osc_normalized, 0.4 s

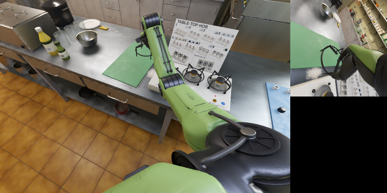R 709 -349 237, 0 -34 -94, 100 1 0, 28, tips 18 17 124, 18 74 126, 6 45 62, -10 43 56. Base. Head -26 54. Camera 116 -33 672, 52 -25 -81, -44 -90 0

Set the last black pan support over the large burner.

[0.002, 0.006, 0.003, 0.000, 0.000, 0.000, 0.74, 0.000, 0.000, 0.000, 0.000, 0.000, 0.000, 0.000, 0.000, 0.000, 0.000, 0.000, 0.000, -0.247, 0.019, -0.257, 0.000, 0.000]
